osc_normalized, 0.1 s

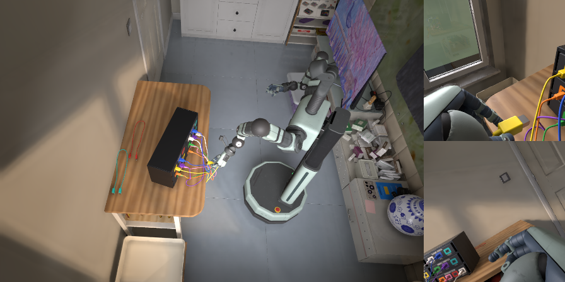R 341 -244 211, 12 99 -10, 99 -11 11, 21, tips 13 16 104, 13 63 105, 5 37 62, -8 34 56. L 424 444 208, 62 14 -77, 29 -95 6, 5, tips 14 -27 104, 13 -52 105, 6 -38 53, -9 -36 47. Base. Camera 113 1187 1658, 22 -50 -83, -88 -48 5

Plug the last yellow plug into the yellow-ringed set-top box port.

[0.000, 0.000, 0.000, 0.000, 0.000, 0.000, 0.47, 0.000, 0.000, 0.000, 0.000, 0.000, 0.000, 0.000, 0.000, 0.000, 0.000, 0.000, 0.000, 0.115, -0.043, -0.065, 0.051, 0.020, -0.069, 1.00, 0.000, 0.000, 0.000, 0.000, 0.000, 0.000, 0.000, 0.000, 0.000, 0.000, 0.000, 0.007, 0.000, 0.000, 0.000]
